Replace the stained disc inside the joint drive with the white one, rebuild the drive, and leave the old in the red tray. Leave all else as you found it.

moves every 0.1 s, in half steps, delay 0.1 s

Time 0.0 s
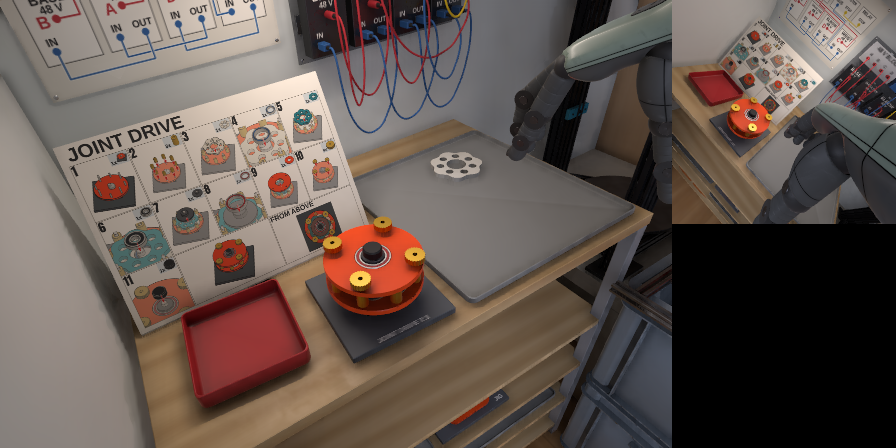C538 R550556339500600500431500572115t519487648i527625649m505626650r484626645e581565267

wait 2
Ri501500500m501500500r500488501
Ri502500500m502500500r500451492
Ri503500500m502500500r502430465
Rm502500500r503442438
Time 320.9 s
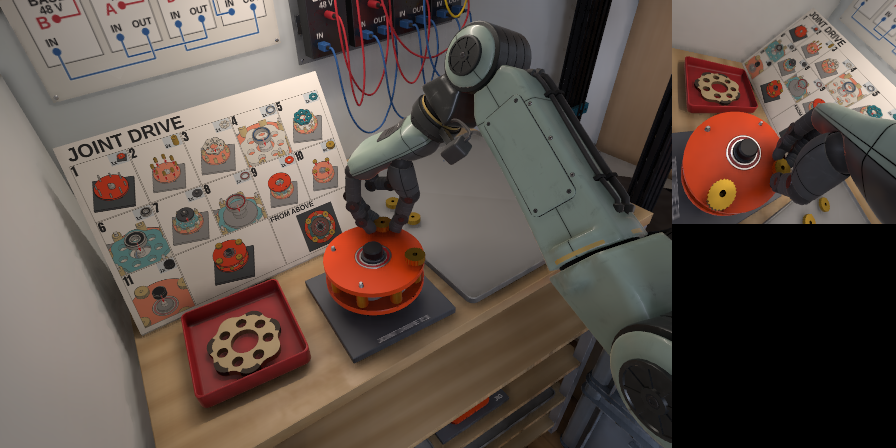C538 R502596374500600500409500542017t518538648i531572649m508575650r487548575e555573292

R499500502502546501500t507539484i497483494m499479491r500501497
R499500502502548501500t510543480i497482493m499477489r500501497
R500500500500548500500t512547476i496480492m498475487r500501497
R501500503500548500500m497474487r500501497
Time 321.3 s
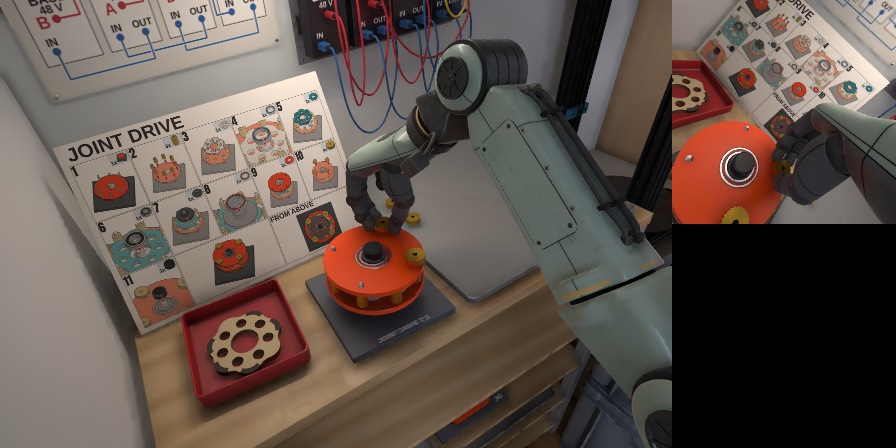C538 R501596374500600500430500571016t514538648i532570649m509576650r487549571e556575285

R501498503500548500500t515546477
R499498504502548501500i494479490m507483491r500501498
R497498503503544499500i494477489r500502499
R497498503501528498500
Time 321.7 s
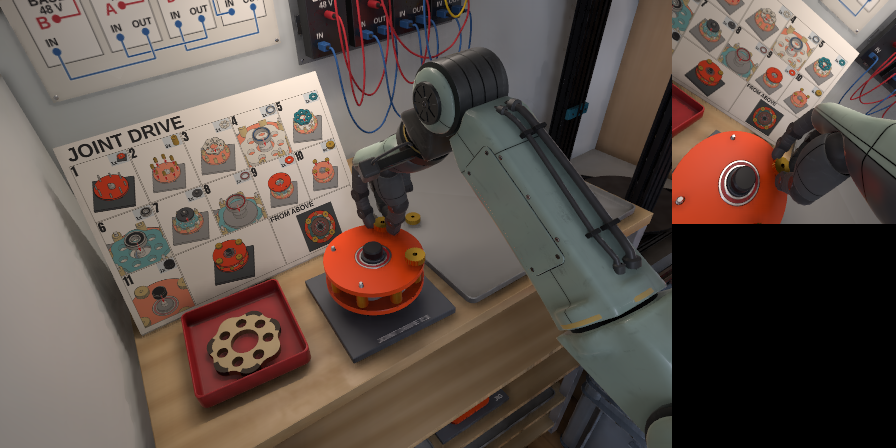C538 R502596374500600501460499591013t513541647i532575650m505570648r487551568e556576280

Rt515543478i494472488
hold
R489498496
Rt513534486i495478492m498487494
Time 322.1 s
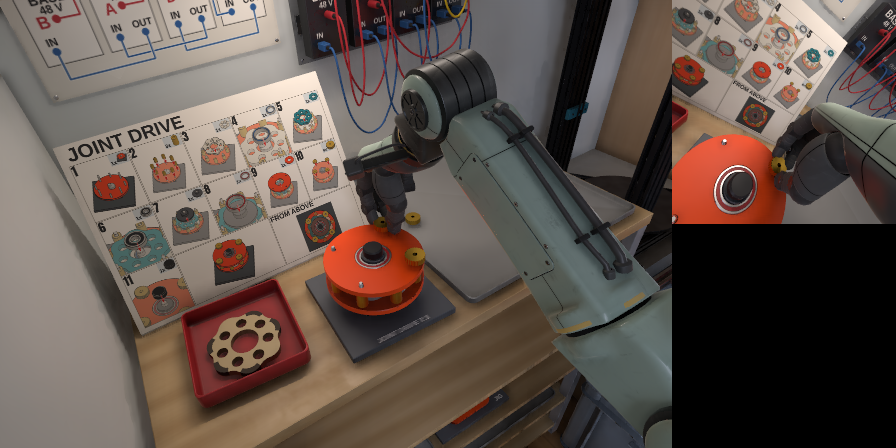C538 R503596375500600501468499595013t514541647i532575650m510570648r487552567e555576280

R491498495t505512497i499492498m499495498
Rt501500500i501500500m501500500
R493500496t500499500m501500500
R493498496i500501499m501500499
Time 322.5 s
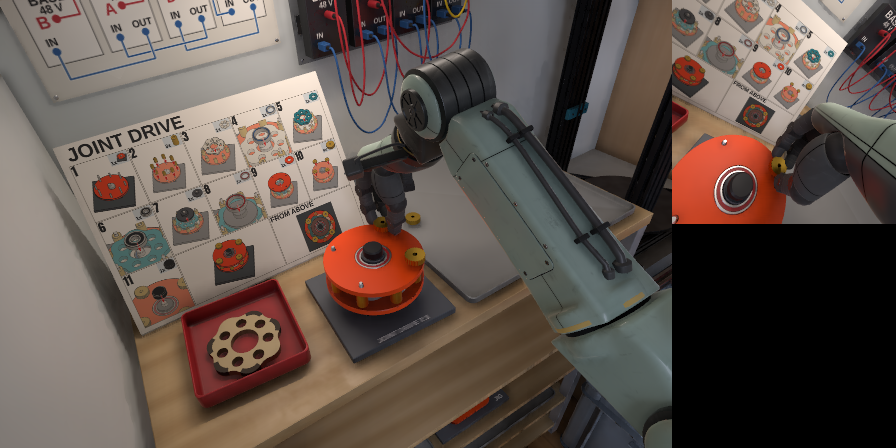C538 R503596375500600501468499595016t513538648i534576650m509571649r487552567e555575280

R493492496t501500499m500501499
R493484496t501498499i500503499m500503499
R495474496t503494500i499506500m500506499r500498503
R499470504t504495501i498504500m499506500r500497507
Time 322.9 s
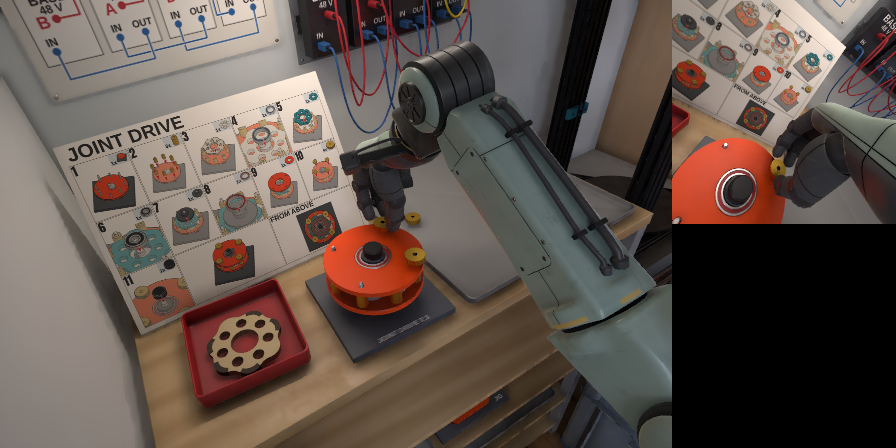C538 R502593374500600501467499594021t514537647i534578649m510575649r487552568e554575280

R506474534498502499500t504495501i498504500m499507501r500497508
R513486568498506499500t503497501m499504501r500499507
R516502592500508500500i499500501r500500505
R517518601500508500500r500500503
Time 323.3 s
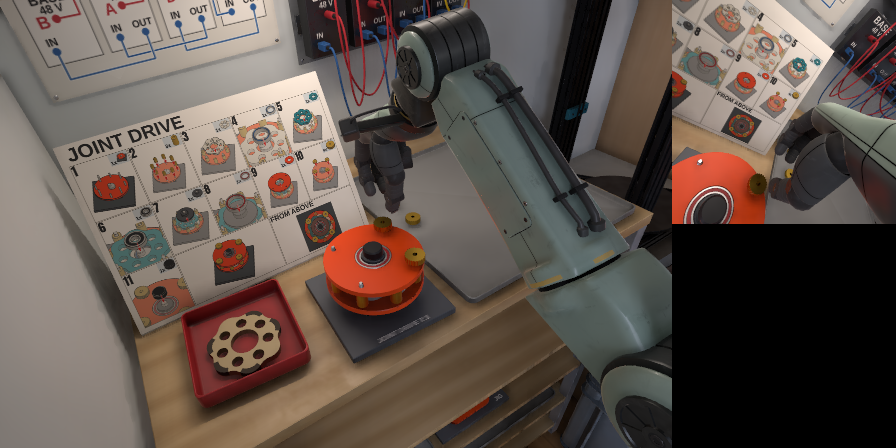C538 R504589384500600500470500595033t518530648i531583649m509582649r487549577e551574288

R514538596500508500500
R514554591502508501500m500500501r500500501
R515560587504508501500
R514560583504508501500t501500500
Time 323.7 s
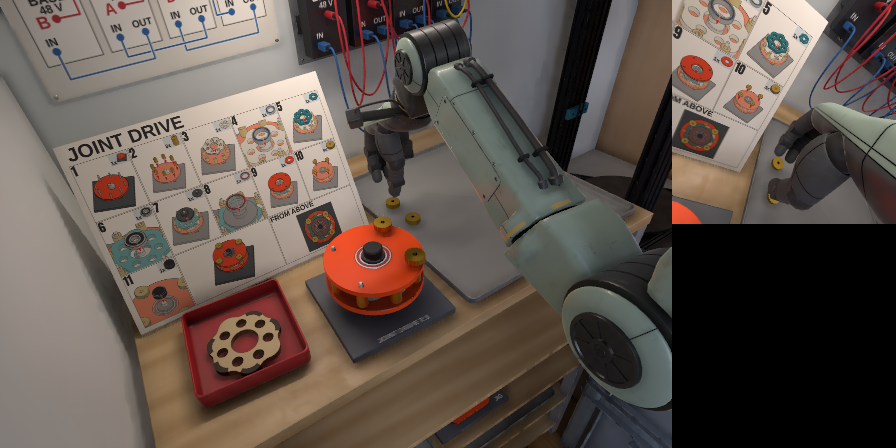C538 R507598406500600499476501597033t519530648i531582650m509582650r487549579e549569301

R511556563503508499500
R508546540503506499500
R503526518
hold
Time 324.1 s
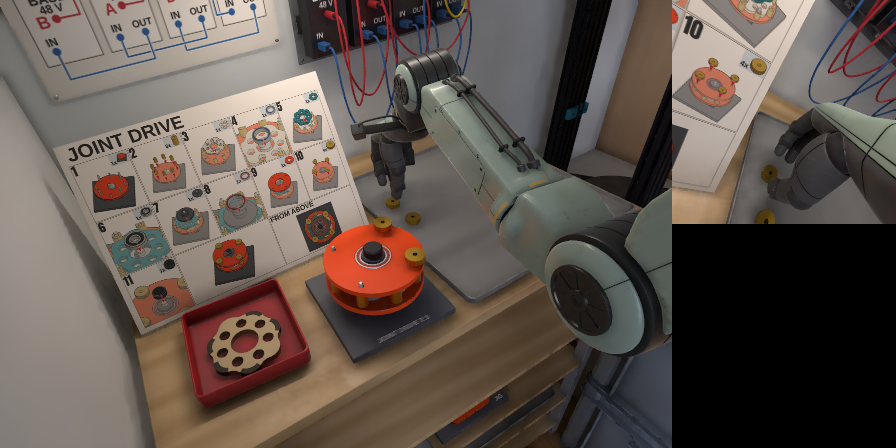C538 R509609418501600499480501598033t519530648i531582650m509582650r487549579e548566309

R501502498
hold
hold
hold
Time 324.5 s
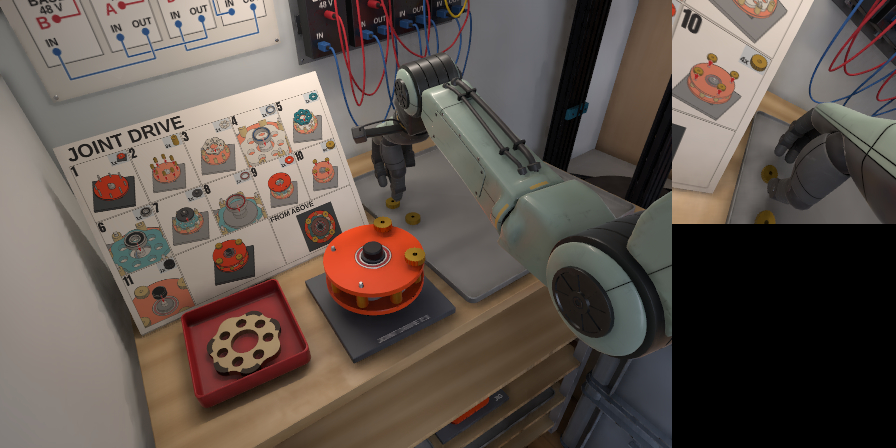C538 R509609418500600500480500598033t519530648i531582650m509582650r487549579e548566309

R498516499
R498530499
R500534500
R500528500
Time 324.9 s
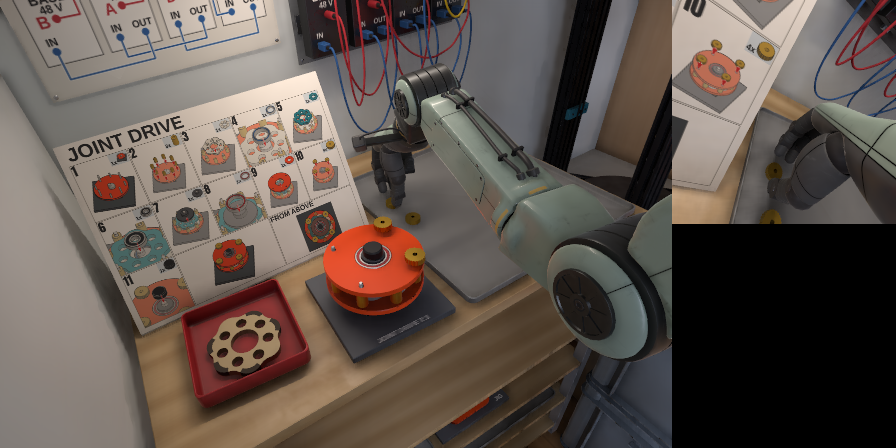C538 R509614418501600500480500598033t519530648i531582650m509582650r487549579e548566309

R500522500
R500514500
R500506500
hold
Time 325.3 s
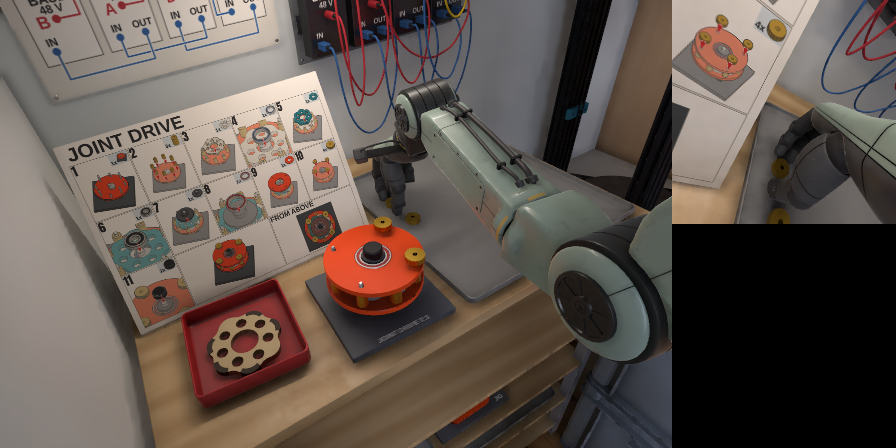C538 R509618418500600500480500598033t519530648i531582650m509582650r487549579e548566308

Rt500501501i500497500m500497500
Rt500504501i500494500m500494500
Rt500505500i500494500m500494500
Rt500507500i500494500m500494500
Rt500507500i500494500m500494500
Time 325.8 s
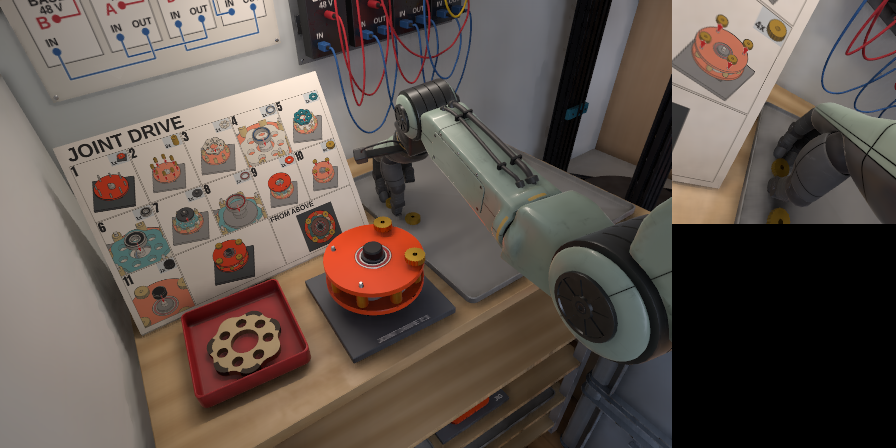C538 R509618418500600500480500598026t519532649i531576650m509577650r487549579e548566308

Rt500501499i500493499m500499499
Rt500505498i499497499m499497498
Rt501511497i499497499m499495498r500500497
Rt501515496i499496498m500494498
